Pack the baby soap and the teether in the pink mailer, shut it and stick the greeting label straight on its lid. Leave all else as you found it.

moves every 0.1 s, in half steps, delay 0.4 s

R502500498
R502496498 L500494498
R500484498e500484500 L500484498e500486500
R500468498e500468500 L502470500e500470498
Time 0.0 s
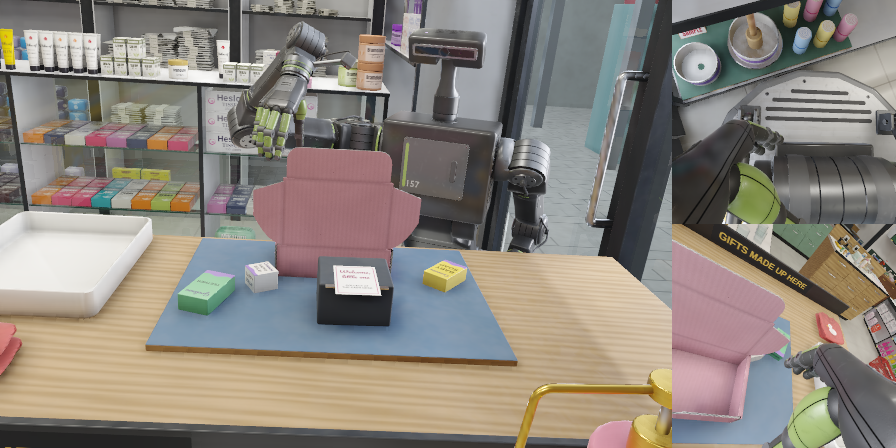C521 R475568530500600500466500406096t515488623i521606624m504606625r487607622l472604602e446571595 L587736602457566561499432573096t515512623i521394624m504394625r487393622l472395602e644642641

R502456498e500458500 L502458500e500458500
R502448498e504452497 L500448500e503454504
R502452498e502454498 L500450498e502456502
R502454498e500456500 L500454500e500456500
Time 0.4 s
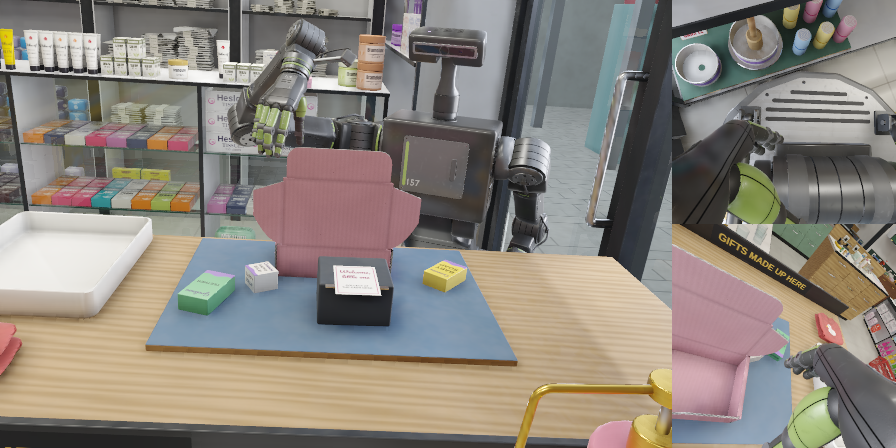C521 R475565530500600500466500406096t515488623i521606624m504606625r487607622l472604602e446569595 L587734602457567561499432573096t515512623i521394624m504394625r487393622l472395602e644641641

R500456498e500456500 L500456500e500456500
R500456498e500458500 L500456500e500458500
R500460498e500460500 L502460500e500460500
R502460498e500460500 L502460498e500460500
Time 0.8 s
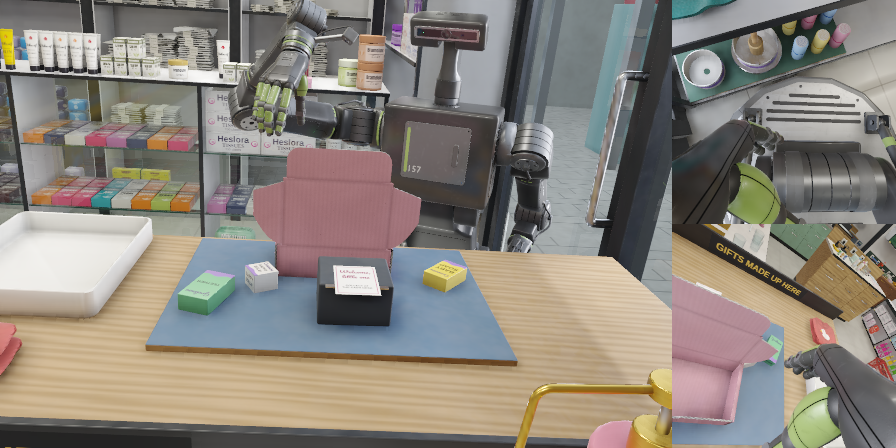C521 R475555530500600500466500406096t515488623i521606624m504606625r487607622l472604602e447560594 L587723602457567561499432574096t515512623i521394624m504394625r487393622l472395602e645632642

R502458498e500460500 L500458498e500460500
R502460500e500460500 L500460498e500460498
R500464500e498464502 L500466500e497462496
R500476498e497472504 L500476500e497468494
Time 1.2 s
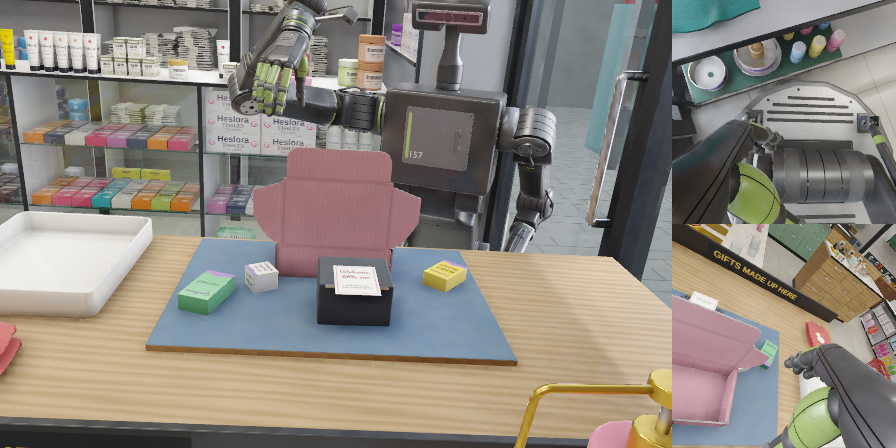C521 R475546530500600500466500406096t515488623i521606624m504606625r487607622l472604602e447551594 L587714602457567561499432573096t515512623i521394624m504394625r487393622l472395602e645622642

R502490498 L500488500
hold
hold
hold
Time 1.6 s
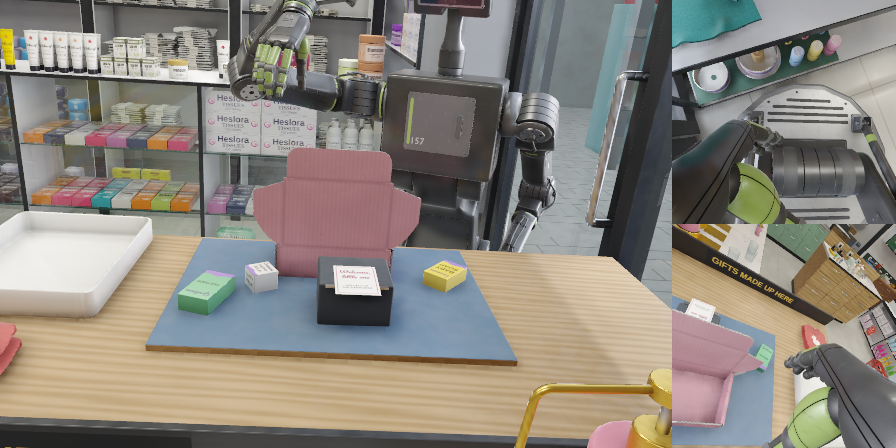C521 R475538530500600500466500406096t515488623i521606624m504606625r487607622l472604602e446541595 L587706602457566561499432573096t515512623i521394624m504394625r487393622l472395602e644612641

hold
hold
B499495505
B496487513
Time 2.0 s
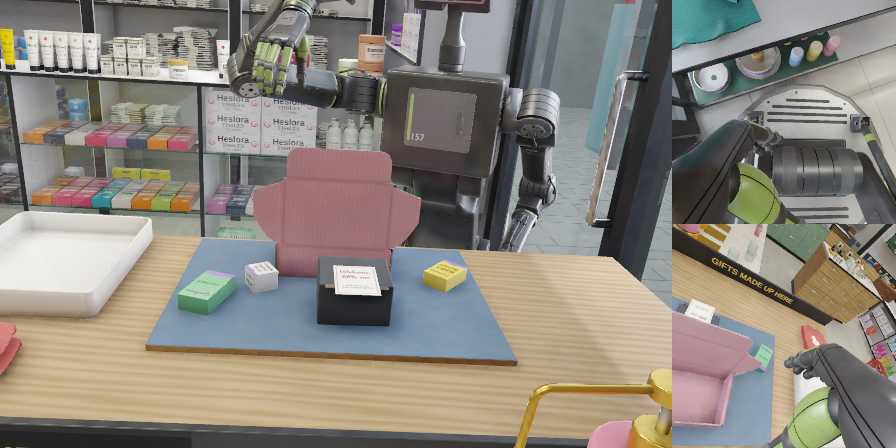C521 R475538530500600500465500406096t515488623i521606624m504606625r487607622l472604602e446541595 L587706602457566561499432573096t515512623i521394624m504394625r487393622l472395602e644612641

B494477523
B492468531
B490460539
B488453546
B487447552
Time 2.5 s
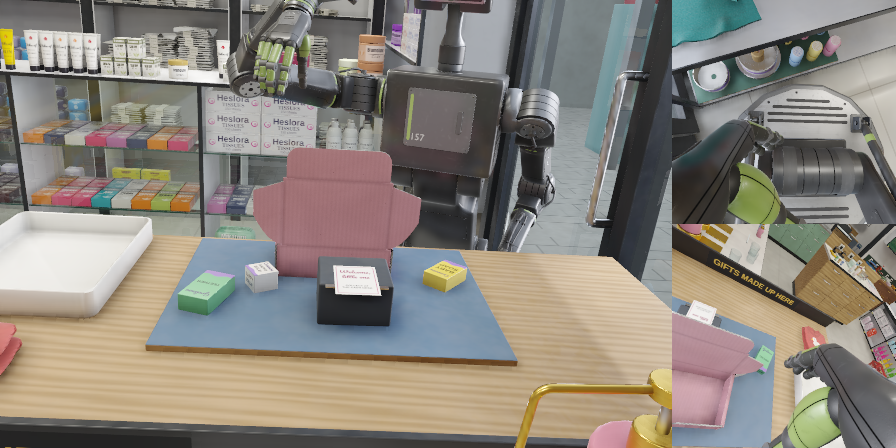C521 R476538529500600501468500405096t515488623i521606624m504606625r487607622l472604602e443540593 L585706604455566560498432573096t515512623i521394624m504394625r487393622l472395602e639612647

B486443556
B486439560
B486436563
B485435565
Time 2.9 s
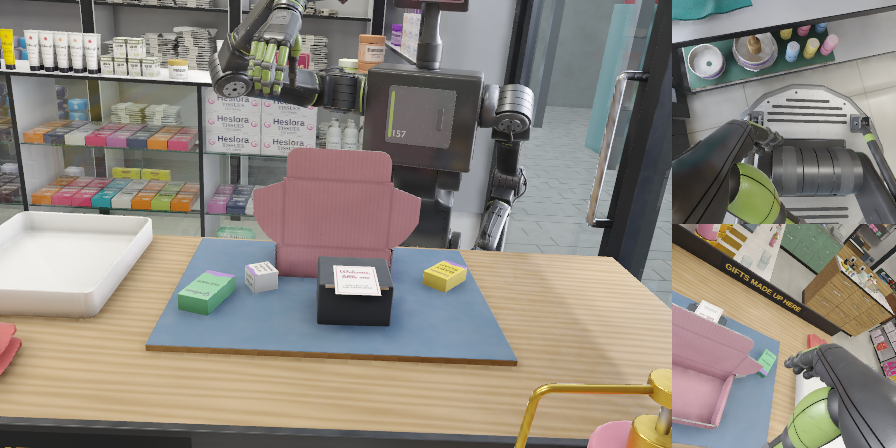C521 R472538529500600500478500402096t515488623i521606624m504606625r487607622l472604602e434541590 L573706614449566555490432573096t515512623i521394624m504394625r487393622l472395602e625612661

B485435564
B486437562
B486440560
B487444556
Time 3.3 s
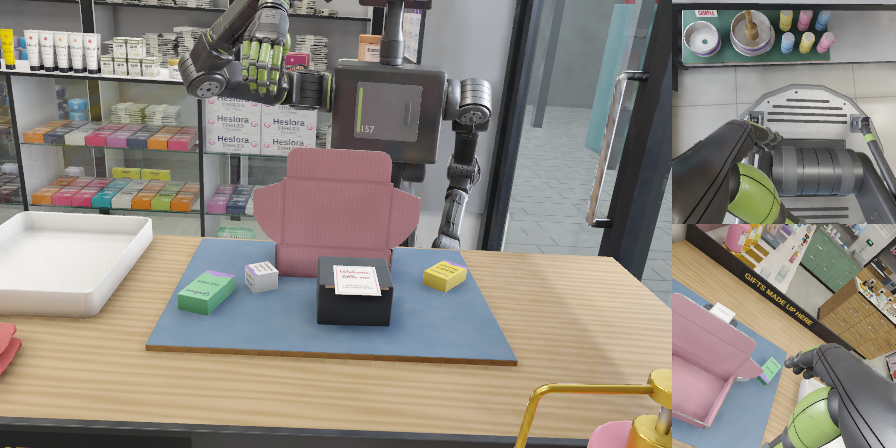C521 R467537527500600500498500400096t515488623i521606624m504606625r487607622l472604602e416540577 L549706631439566544475432569096t515512623i521394624m504394625r487393622l472395602e586612690

B488449551
B489455544
B490462537
B492470529
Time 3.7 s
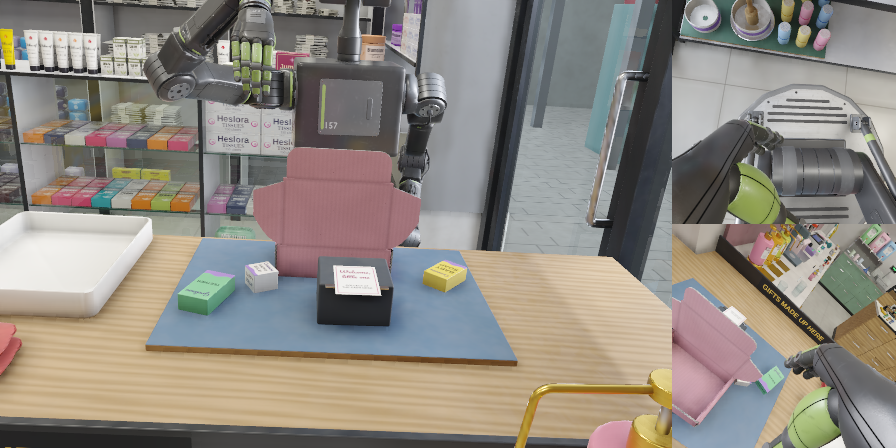C521 R462538524500600500516500401096t515488623i521606624m504606625r487607622l472604602e404540564 L524706641433567532463432564096t515512623i521394624m504394625r487393622l472395602e551612705

B494479521
B497488512
hold
hold
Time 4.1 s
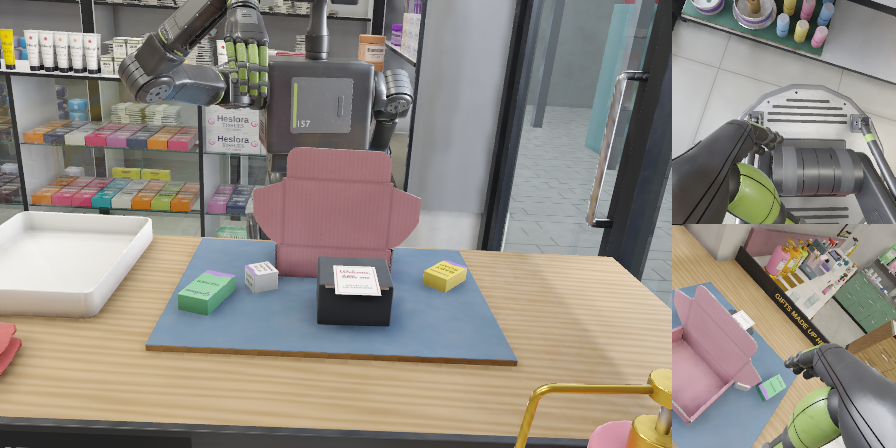C521 R459538521500600500529500404096t515488623i521606624m504606625r487607622l472604602e398540555 L506706645429567523455432558096t515512623i521394624m504394625r487393622l472395602e527612712

hold
hold
hold
hold
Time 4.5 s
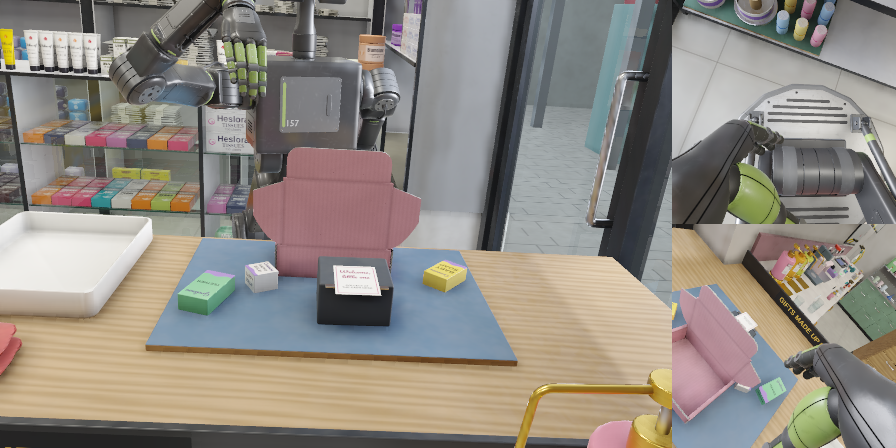C521 R459538521500600500532500405096t515488623i521606624m504606625r487607622l472604602e397540553 L502706646428567521453432557096t515512623i521394624m504394625r487393622l472395602e522612713

hold
hold
hold
hold
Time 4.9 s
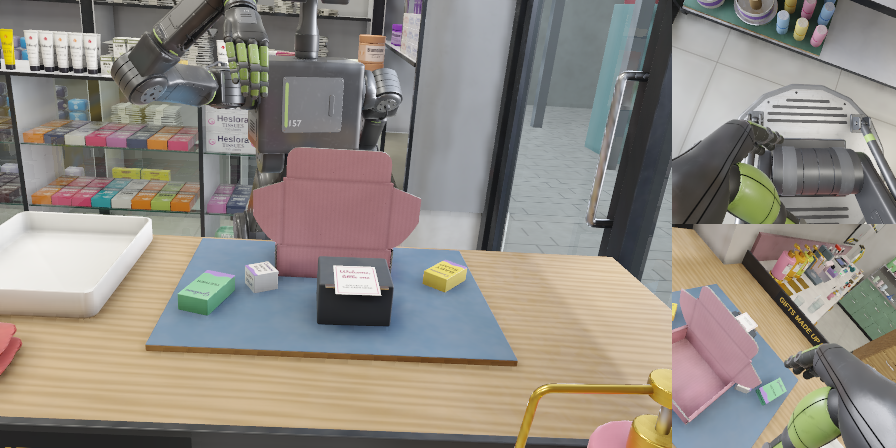C521 R459538521500600500532500405096t515488623i521606624m504606625r487607622l472604602e396540553 L502706646428566521454432557096t515512623i521394624m504394625r487393622l472395602e522612713

R506502501502498498500
R511504505505496493500
R517506508507494489500e492502503
R524510511508492487500e490504503
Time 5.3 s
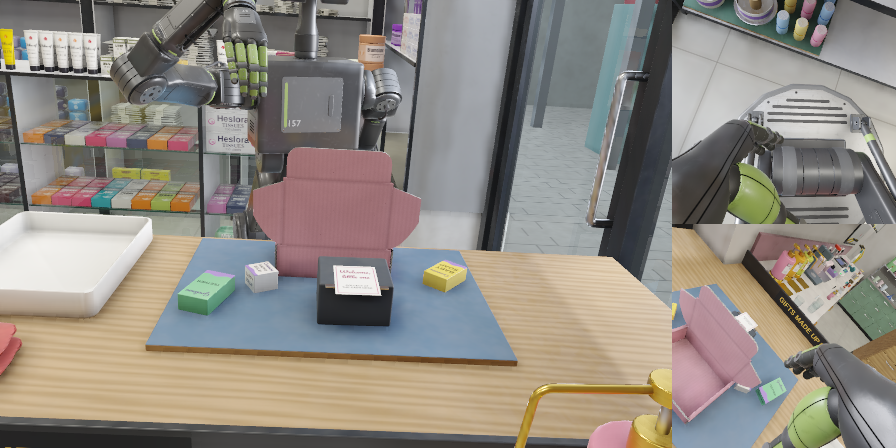C521 R459538520500600500532500405096t515488623i521606624m504606625r487607622l472604602e396540553 L502706646428566521454432557096t515512623i521394624m504394625r487393622l472395602e522612713

R528512516512490482500e490508503
R533512522517490478500e488512504
R538510527521490475500e488512504
R541508533524488471500e485510506
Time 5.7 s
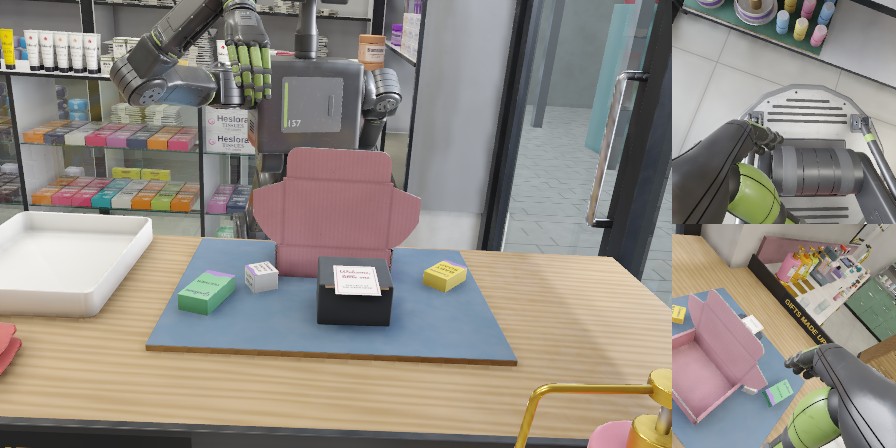C521 R461539522504600503534502406096t515488623i521606624m504606625r487607622l472604602e396541553 L502706646428566521454432557096t515512623i521394624m504394625r487393622l472395602e522612713

R543504539530488466500e483516506
R544498543533490461500e479518509
R545490548539490458500e479520509
R541480551545492456500e481520509
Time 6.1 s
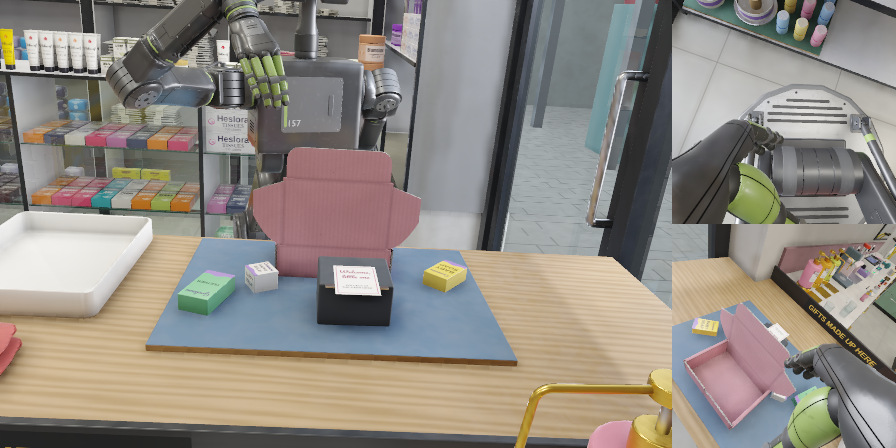C521 R470542528521596518543508410096t515488623i521606624m504606625r487607622l472604602e393544554 L502706646428567521454432557096t515512623i521394624m504394625r487393622l472395602e522612713

R537466552552494453500e479516511
R531456548558496452500e476518513
R524444541564500451500e478520513
R516430528570504450500e472520518
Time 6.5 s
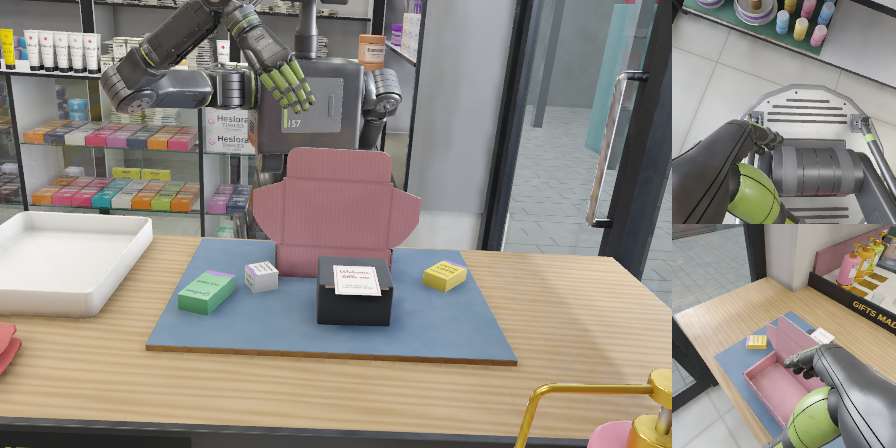C521 R480540539544578545553517417096t515488623i521606624m504606625r487607622l472604602e389548556 L502706646428567521454432557096t515512623i521394624m504394625r487393622l472395602e522612713

R506422513578506449500e472522516
R493416495584508448500e470520520
R482414472588510450500e474518520
R471420447593512453500e474514520
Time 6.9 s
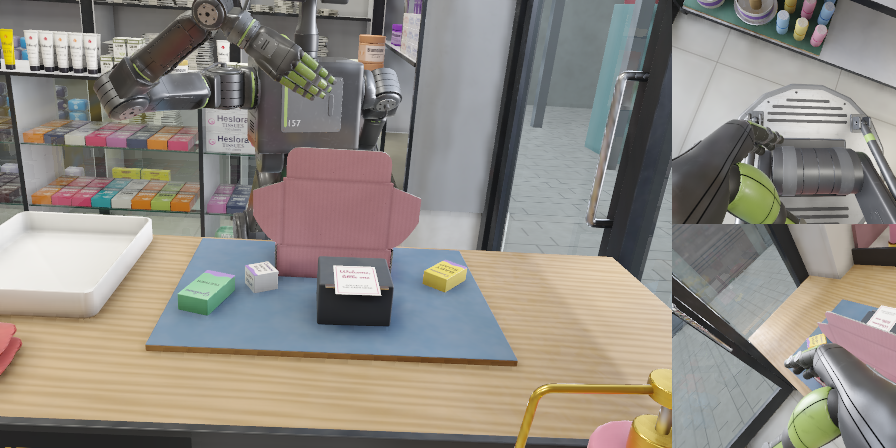C521 R486528550563532570563531429096t515488623i521606624m504606625r487607622l472604602e383552559 L502706646428567521454432557096t515512623i521394624m504394625r487393622l472395602e522612713

R462432426597512455500e471516524
R453450405599514456500e473516524
R445470388601516458500e471514526
R439502375606518462500e473514526
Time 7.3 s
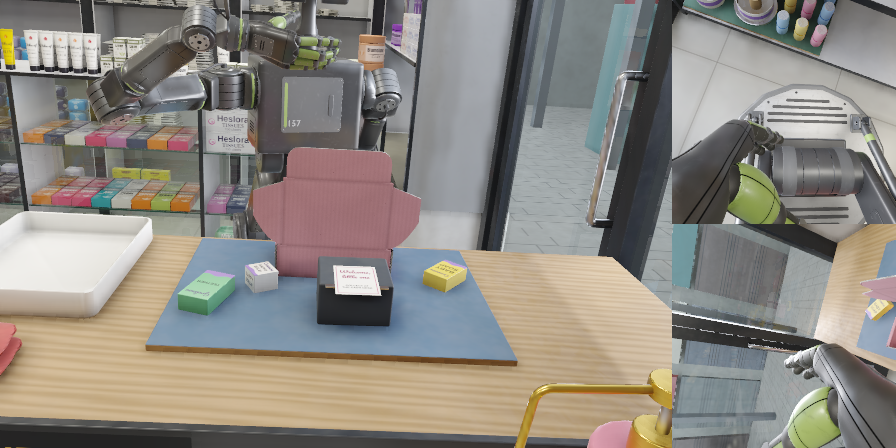C521 R484507546567463564573545449096t515488623i521606624m504606625r487607622l472604602e377555563 L502706646428567521454432557096t515512623i521394624m504394625r487393622l472395602e522612713

R434528372606518464500e475514526
R431556376606520464500e473510528
R430584384604520466500
R434610398605520470500
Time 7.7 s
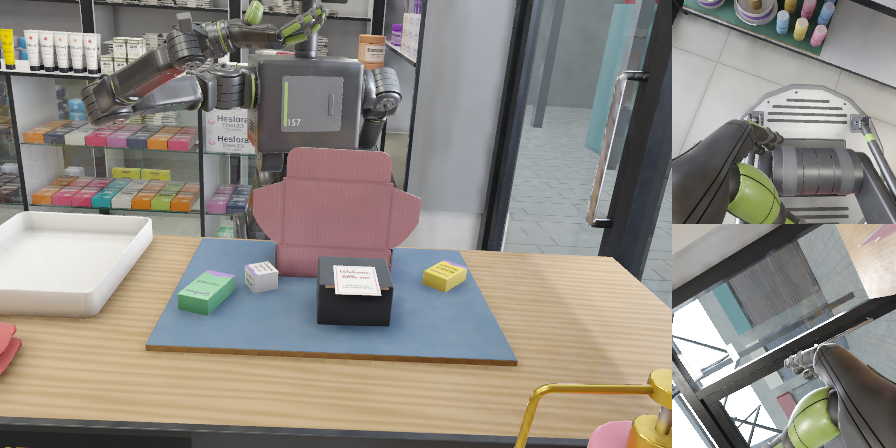C521 R472497523552415508584549477096t515488623i521606624m504606625r487607622l472604602e372558568 L502706646428567521454432557096t515512623i521394624m504394625r487393622l472395602e522612713

R437626418601520472500
R440638441600520475500e481504525
R443646463596522477500e481506525
R452650486592520480500e481502525
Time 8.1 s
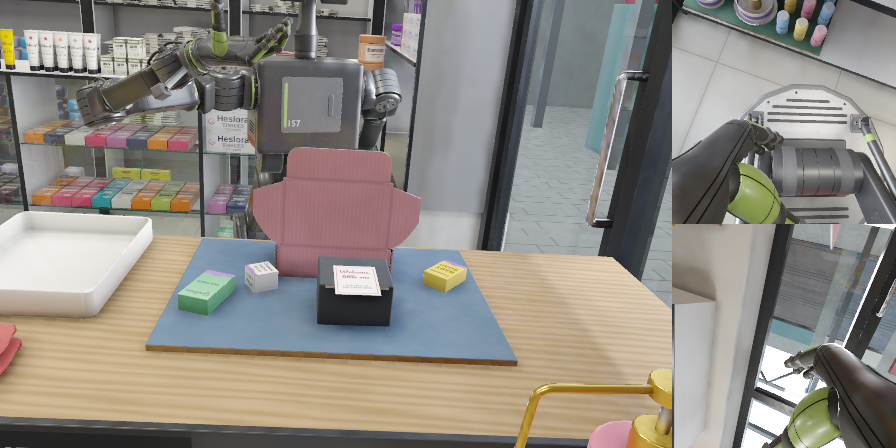C521 R458509497530423444592538497096t515488623i521606624m504606625r487607622l472604602e368560572 L502706646428567521454432557096t515512623i521394624m504394625r487393622l472395602e522612713

R457644508588520480500e487500520
R461634525582518483500
R463620537577518486500
R461606543571518486500
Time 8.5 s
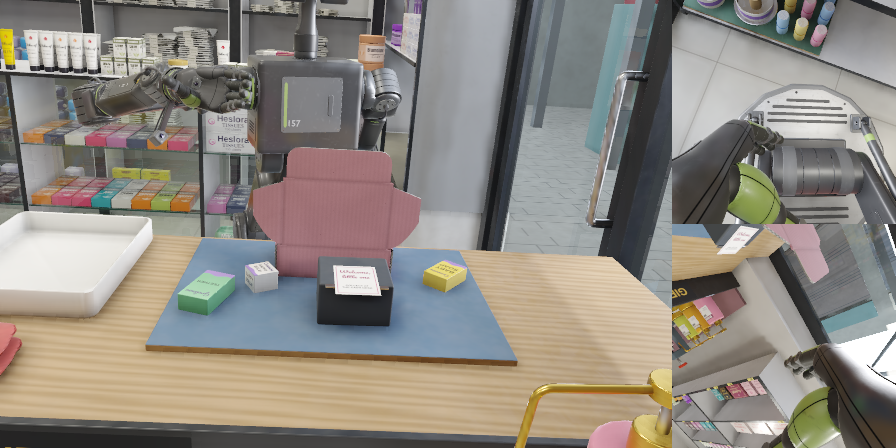C521 R443540482508479402598519504096t515488623i521606624m504606625r487607622l472604602e363560577 L502706646428567521454432557096t515512623i521394624m504394625r487393622l472395602e522612713

R464586545565518485500
R463568543557518486500
R463552539547518488500
R464540533539518489500
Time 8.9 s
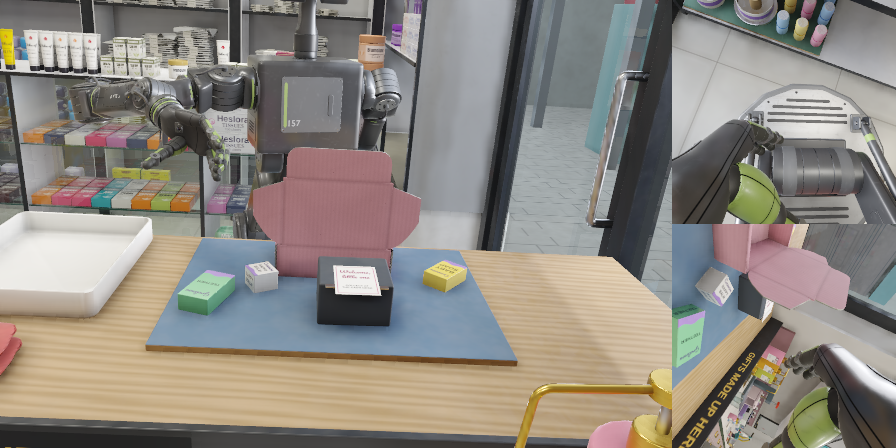C521 R432575488494546411600505496096t515488623i521606624m504606625r487607622l472604602e359559583 L502706646428567521454432557096t515512623i521394624m504394625r487393622l472395602e522612713

R469528526533518488500
R474518520527516490500
R480512513521512493500
R487508510515508494500
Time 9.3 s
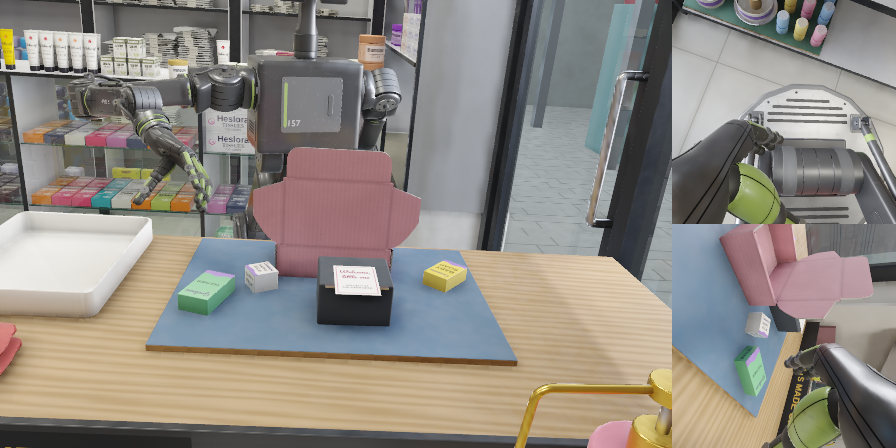C521 R424589497490574434599500485096t515488623i521606624m504606625r487607622l472604602e357558587 L502706646428567521454432557096t515512623i521394624m504394625r487393622l472395602e522612713

R495504505
R498500502504502499500
hold
R502498498500500500500
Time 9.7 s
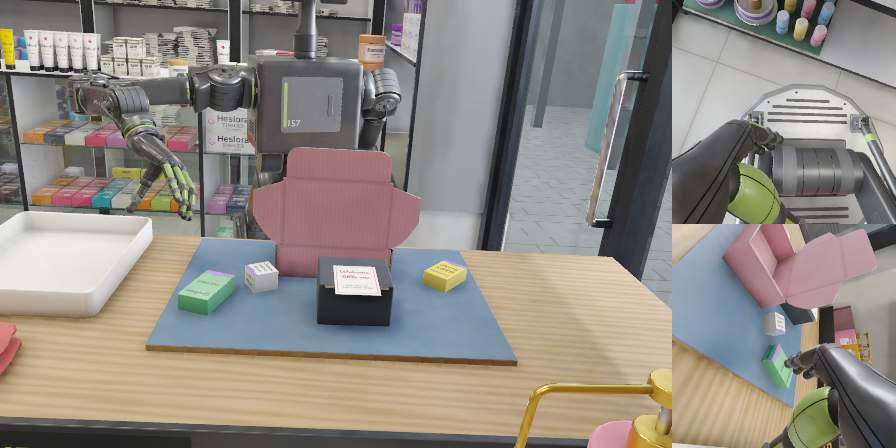C521 R418595502489587452596497474096t515488623i521606624m504606625r487607622l472604602e356557589 L502706646428567521454432557096t515512623i521394624m504394625r487393622l472395602e522612713

hold
R504500497t500503501i500497501m500496500r500497500l500498501
R526500480t500505501i500495501m500495500r500495500l500497502
R553500457
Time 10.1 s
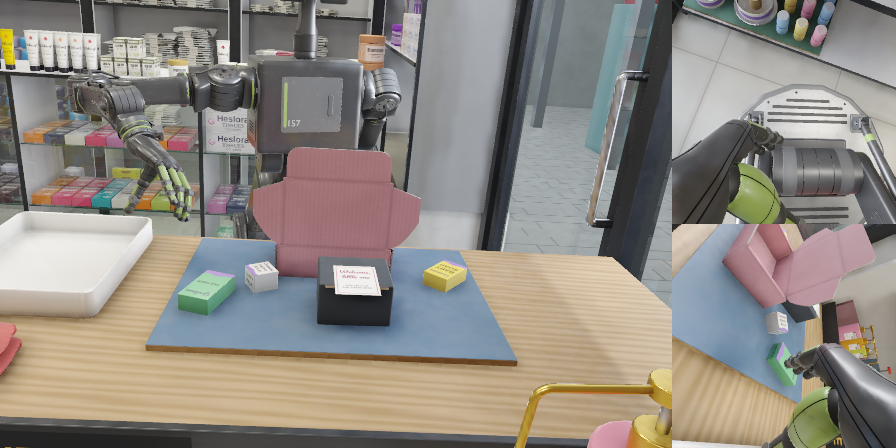C521 R417595503490589456596496471096t515488623i521606624m504606625r487607622l472604602e355556590 L502706646428567521454432557096t515512623i521394624m504394625r487393622l472395602e522612713

R574500438t500507502i500497501m500497500l500498501
R581500429t500501500i500501500m500499500
R585500428t500499500i500500499
R584502430i500500499
R572508436498500500500
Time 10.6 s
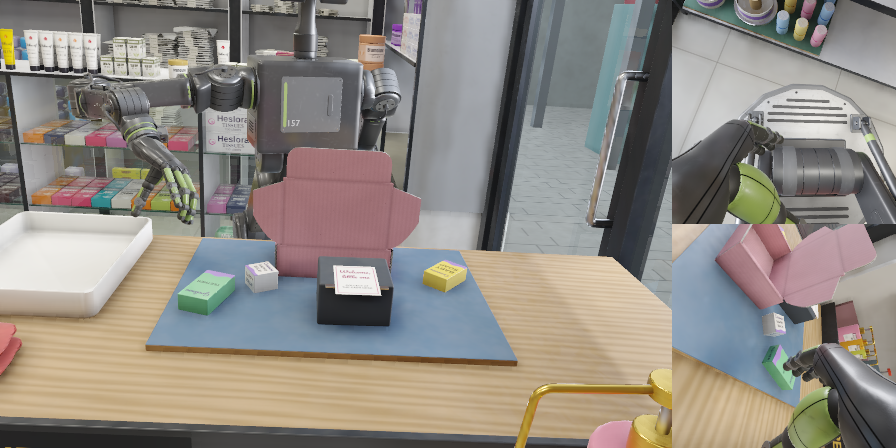C521 R424596498490589456596496472093t515493624i521601625m504602625r488602622l472602604e362562580 L502706646428567521454432557096t515512623i521394624m504394625r487393622l472395602e522612713

R559516442i500501500
R539530457
R518540469
R504532483
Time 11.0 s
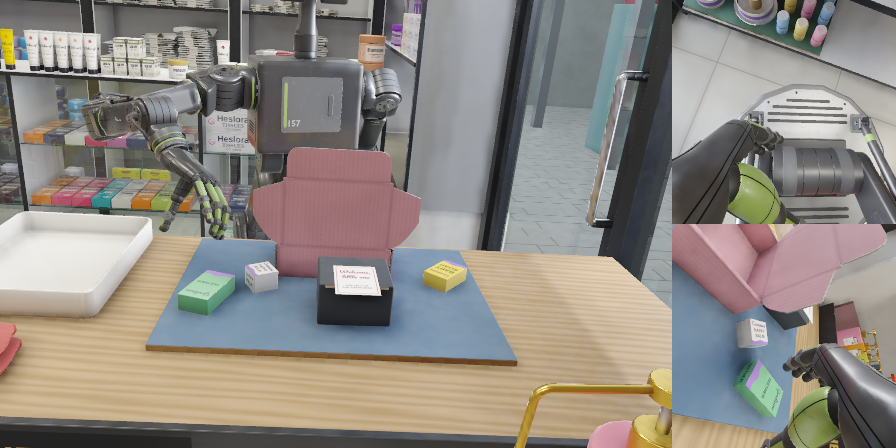C521 R439596484490589456596497471093t515493624i521600625m504601625r488602622l472600604e374566567 L502706646428567521454432557096t515512623i521394624m504394625r487393622l472395602e522612713

hold
hold
hold
hold
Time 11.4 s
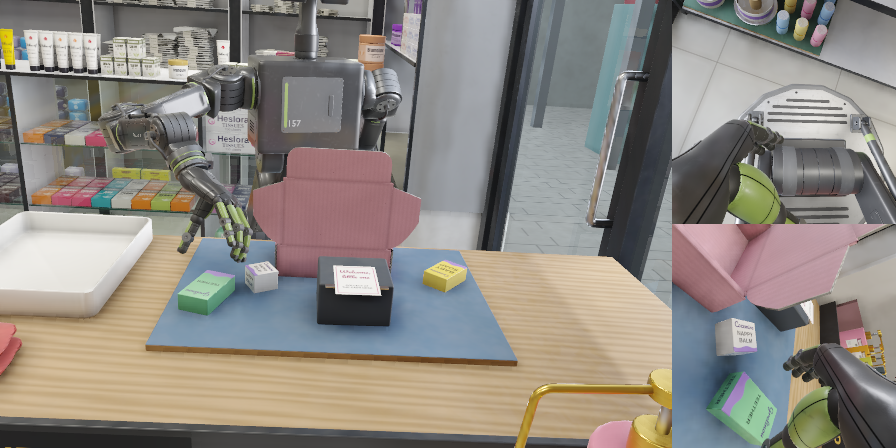C521 R448602474490589456596497472094t515493624i521601625m504601625r488602622l472601604e385570559 L502706646428567521454432557096t515512623i521394624m504394625r487393622l472395602e522612713

hold
hold
R504496501
hold
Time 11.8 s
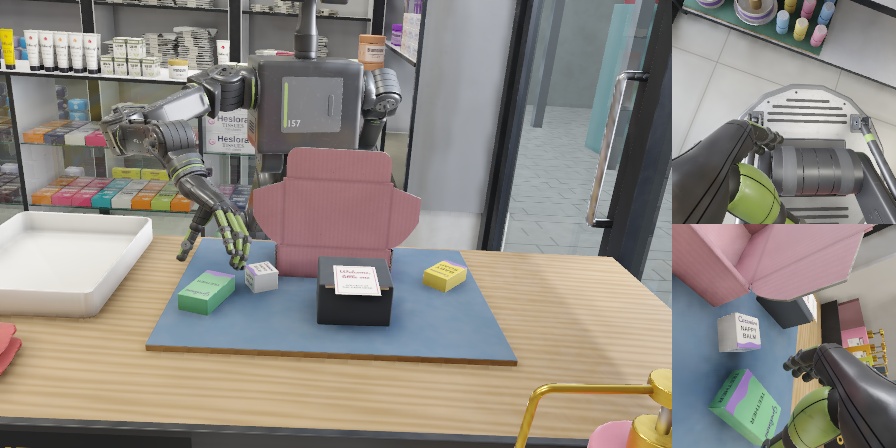C521 R448604474490589455596496472094t515493624i521601625m504601625r488602622l472601604e386571559 L502706646428567521454432557096t515512623i521394624m504394625r487393622l472395602e522612713

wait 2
R501518494t500504500i500494500m500495500r500495500
R501536490
R500546488t500504500i500494500m500495500r500495500
R500544486t500504500i500494500m500495500r500495500
R498538488t500504500i500494500m500495500r500495500
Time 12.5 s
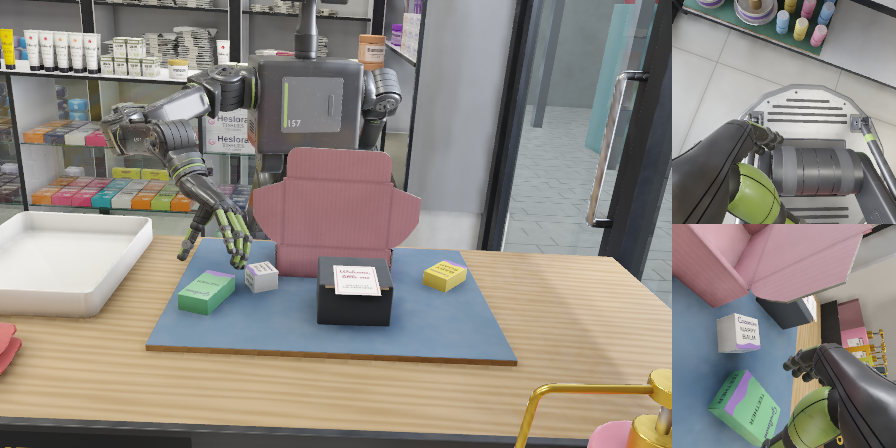C521 R448604474490589455596496472094t515493624i521601625m504601625r488602622l472601604e386571559 L502706646428567521454432557096t515512623i521394624m504394625r487393622l472395602e522612713

R499528492t500504500i500494500m500495500r500495500l500503498
R499514496t500503500i500494500m500495500r500495500
Rt500503500i500494500m500495500r500495500l500503498
Rt500503500i500494500m500495500r500495500
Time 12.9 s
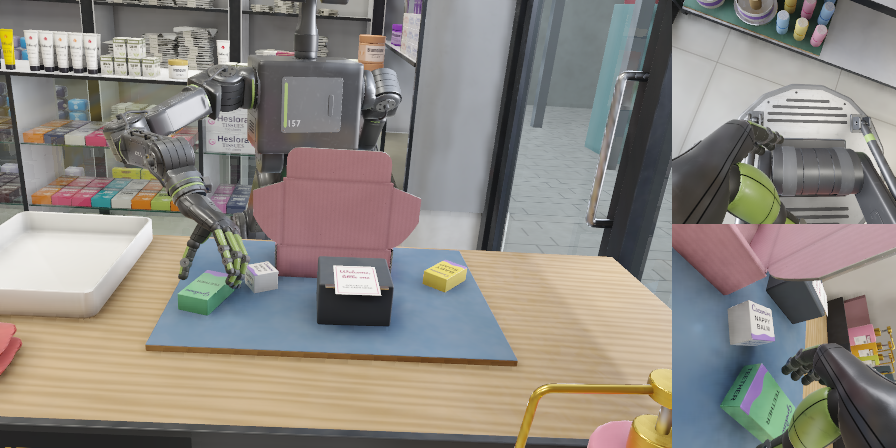C521 R448613471490589456596496472081t515498625i521593625m504595625r488595622l472601604e388574559 L502706646428567521454432557096t515512623i521394624m504394625r487393622l472395602e522612713

Rt500503500i500494500m500495500r500495500l500501500
Rt500503500i500495500m500495500r500495500
Rt500503500i500495500m500495500r500495500
Rt500503500i500495500m500495500r500495500
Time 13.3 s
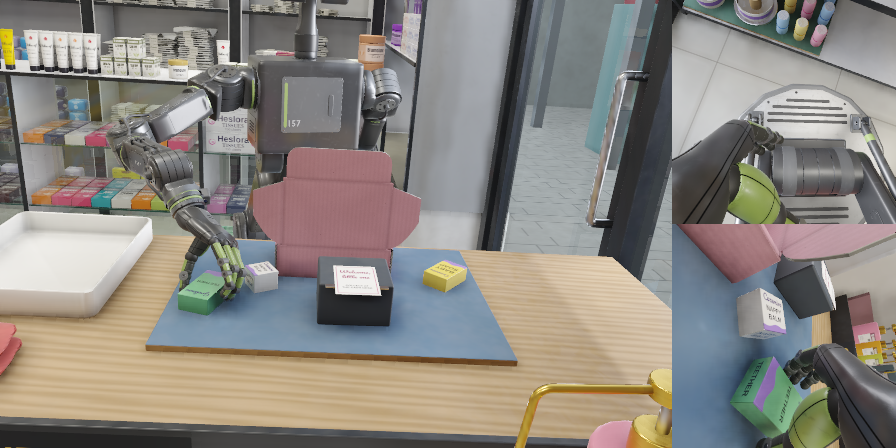C521 R447617470490589455596496472068t515503625i521584625m504587625r488588622l472604602e389576559 L502706646428567521454432557096t515512623i521394624m504394625r487393622l472395602e522612713

Rt500503500i500495500m500495500r500495500
Rt500503500i500495500m500495500r500495500
Rt500499500i500501500m500495500r500495500
Ri500501500m500495500r500495500
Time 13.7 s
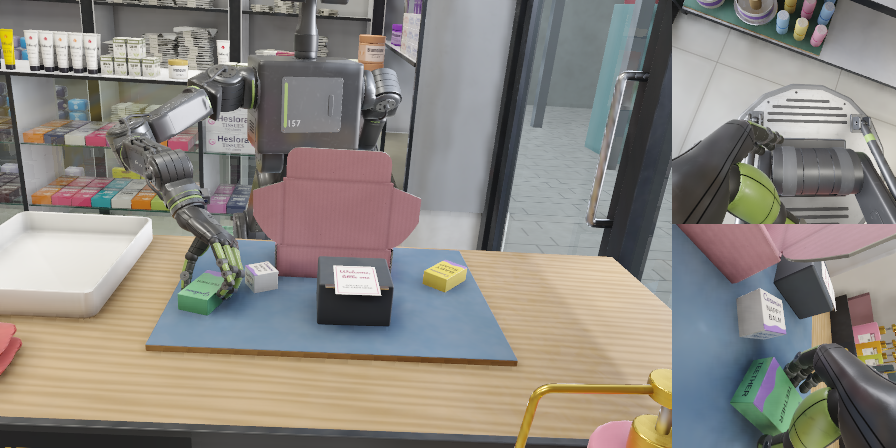C521 R448617470490589455596496472059t515506625i521579625m504582625r488583622l472604602e389576559 L502706646428567521454432557096t515512623i521394624m504394625r487393622l472395602e522612713

Rm500495500r500495500
Rt500504500i500498500m500500499r500495500
Rt500511500i500495500
Rt500517499i500492499m500499499r500499500
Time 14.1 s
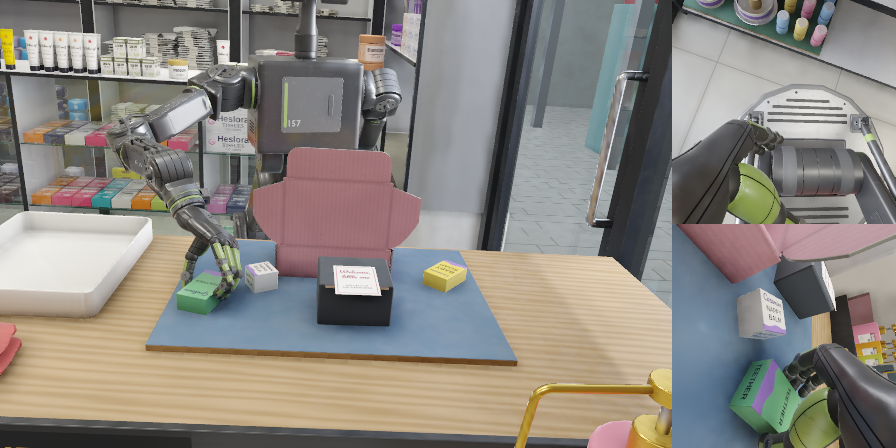C521 R448617470490589455596496472054t515507625i521576625m504575625r488576622l472604602e389576559 L502706646428567521454432557096t515512623i521394624m504394625r487393622l472395602e522612713

Rt500515499m500497500r500497499
Rt500515499i500492499m500495500r500496499
Rm500495499
R502494502
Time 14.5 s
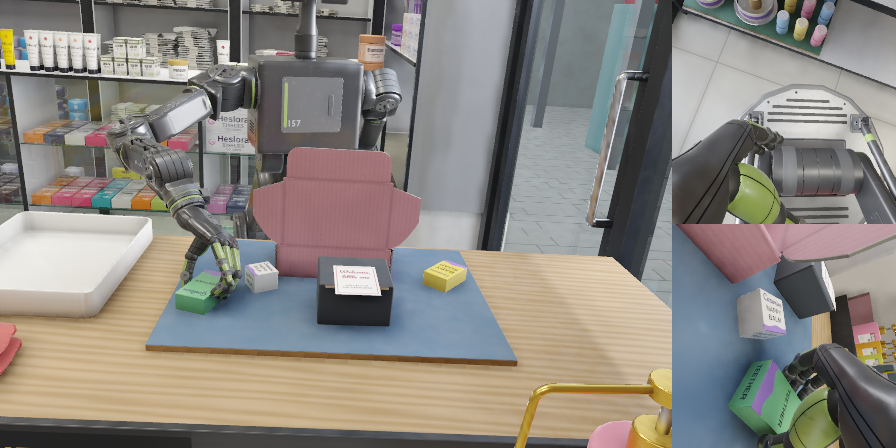C521 R447617470490589455596496472052t516508625i521574625m504575625r488573622l472604602e389576559 L502706646428567521454432557096t515512623i521394624m504394625r487393622l472395602e522612713

R501470508500498500500
R498444518500494502500
R492432543502488502500e463466513
R487436568504482503500
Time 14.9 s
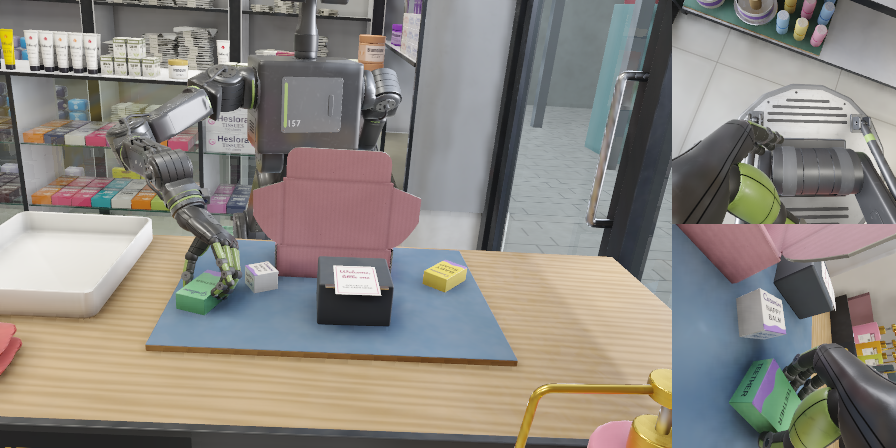C521 R448617470490589456596496472050t516509625i521573626m504574625r487573622l472604602e389576559 L502706646428567521454432557096t515512623i521394624m504394625r487393622l472395602e522612713

R481446585506478503500
R482456595506476503500
R489462598507478505500
R499462599506482503500
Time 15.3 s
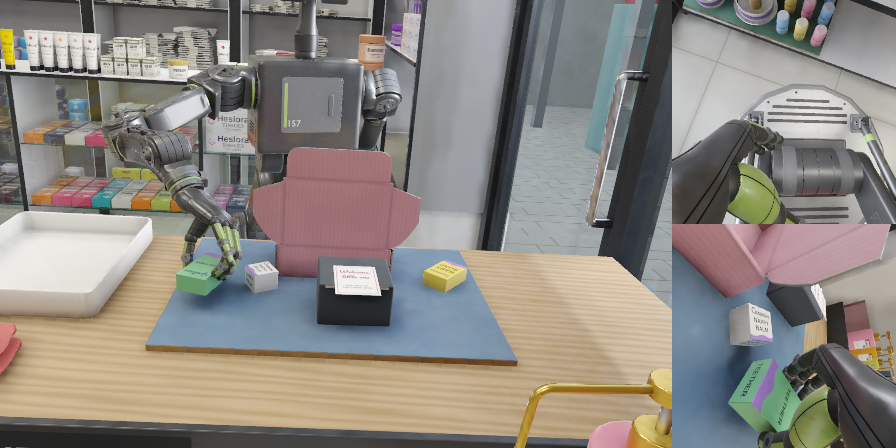C521 R447608474492589456597497476050t516509625i521573626m504573625r487573622l472604602e385572560 L502706646428566521454432557096t515512623i521394624m504394625r487393622l472395602e522612713

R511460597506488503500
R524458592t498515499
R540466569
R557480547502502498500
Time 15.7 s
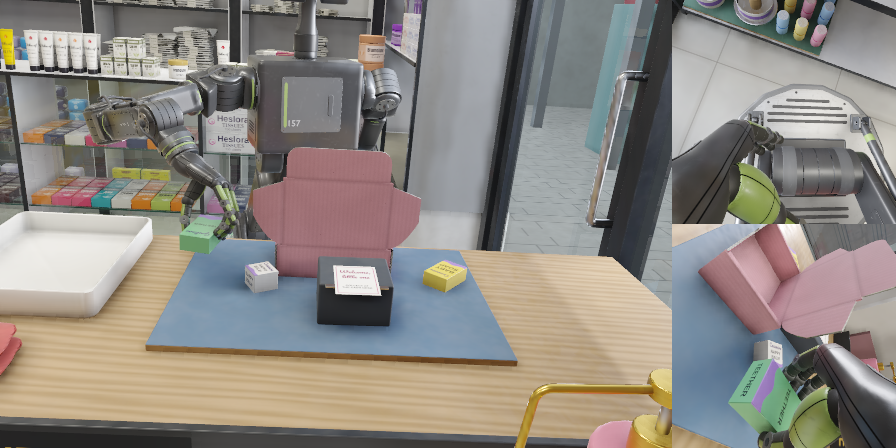C521 R443597496496591458600501494050t516509625i521573626m504573625r487573622l472604602e371566570 L502706646428567521454432557096t515512623i521394624m504394625r487393622l472395602e522612713

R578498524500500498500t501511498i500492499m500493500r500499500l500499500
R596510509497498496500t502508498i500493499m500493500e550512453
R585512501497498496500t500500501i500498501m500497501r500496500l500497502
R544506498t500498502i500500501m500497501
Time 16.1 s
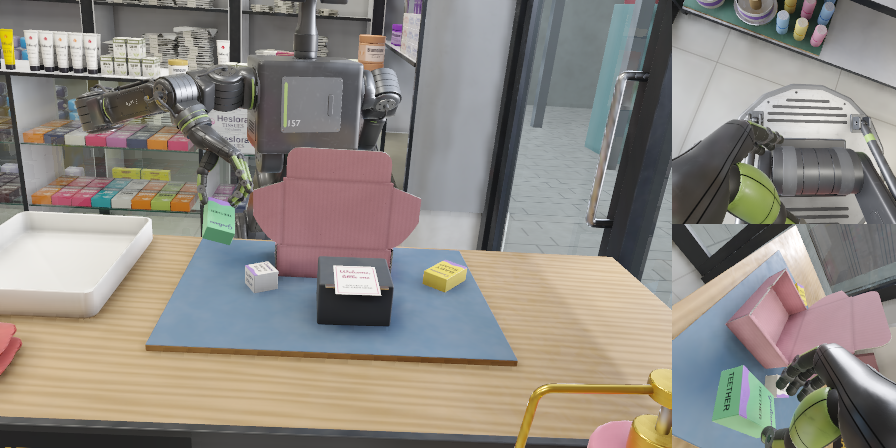C521 R448589514497591460600502497033t514521624i521567625m504570624r488570621l472604602e368563572 L502706646428567521454432557096t515512623i521394624m504394625r487393622l472395602e522612713

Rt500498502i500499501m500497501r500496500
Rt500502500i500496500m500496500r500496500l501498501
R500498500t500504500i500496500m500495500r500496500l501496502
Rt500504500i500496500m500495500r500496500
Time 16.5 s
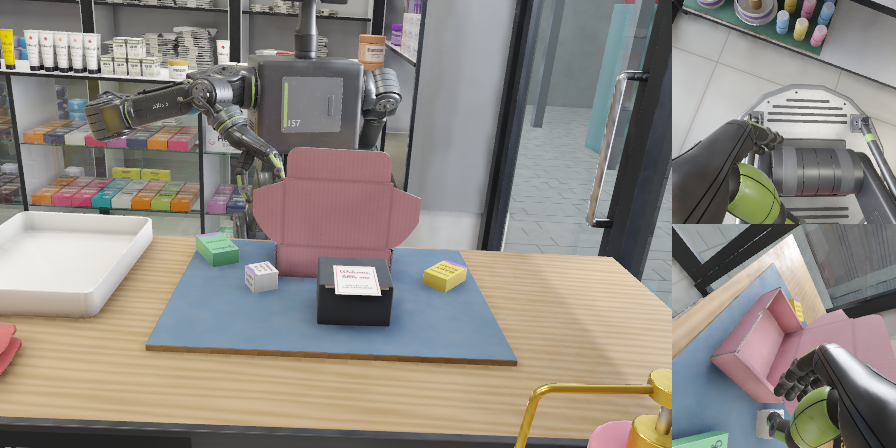C521 R465591516499591458600500498021t515527623i521562625m504564625r488567621l472602603e377566564 L502706646428566521454432557096t515512623i521394624m504394625r487393622l472395602e522612713

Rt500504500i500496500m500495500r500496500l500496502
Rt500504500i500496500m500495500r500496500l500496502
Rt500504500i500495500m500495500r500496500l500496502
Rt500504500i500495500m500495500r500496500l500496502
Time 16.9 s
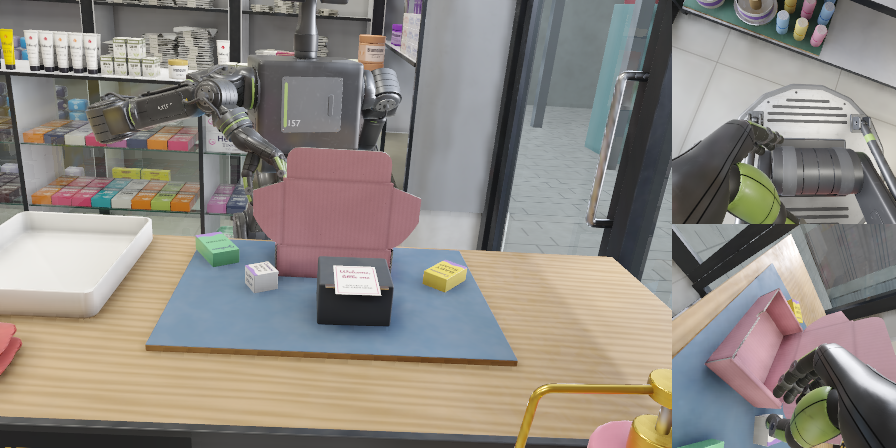C521 R465591516499591458600500497017t515527624i521559625m504560625r488563621l472600605e377566565 L502706646428567521454432557096t515512623i521394624m504394625r487393622l472395602e522612713

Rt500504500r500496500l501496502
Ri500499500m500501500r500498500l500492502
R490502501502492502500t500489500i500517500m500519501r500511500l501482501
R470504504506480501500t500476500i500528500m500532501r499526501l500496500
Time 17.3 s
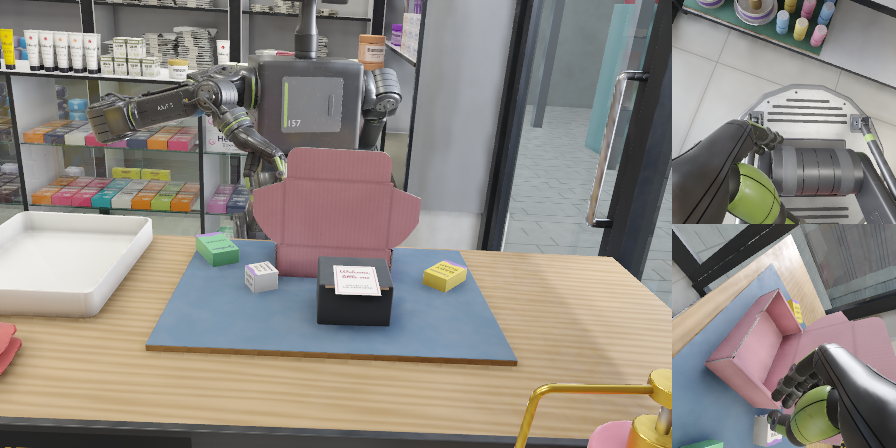C521 R465591516499591458600500498007t515532624i521554625m504554625r488558621l472594607e377566565 L502706646428567521454432557096t515512623i521394624m504394625r487393622l472395602e522612713

R454506504510472501500t500466500i500533501m500533500r500532501l501509498
R450504505512468500500t500469500i500533500m500531499r500534500l500520495
R450506505512468500500t500479500m500520499r500521499l500514496
R452506504510468499500i500514499m500512499r500513499
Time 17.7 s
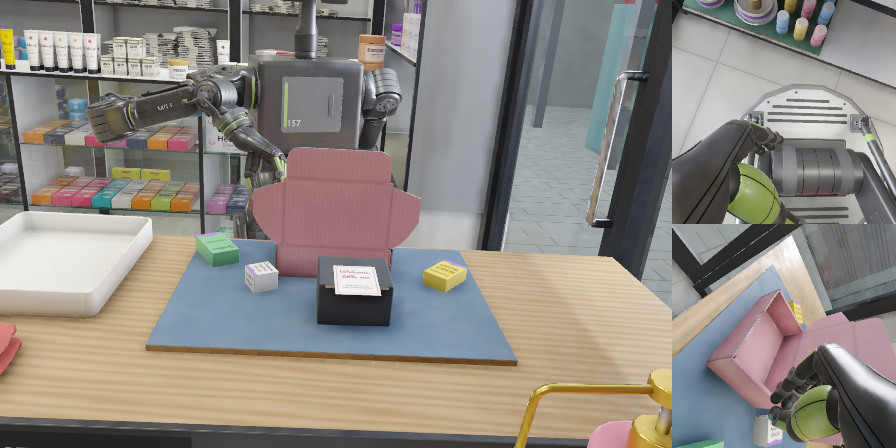C521 R464591516500591459600500502015t515530625i521559626m504562626r488561621l473579610e375566566 L502706646428566521454432557096t515512623i521394624m504394625r487393622l472395602e522612713

R452506504510468501500t500497499l500503499
R454506504510468501500l500502499
R458512504510468501500
R462522501510472501500
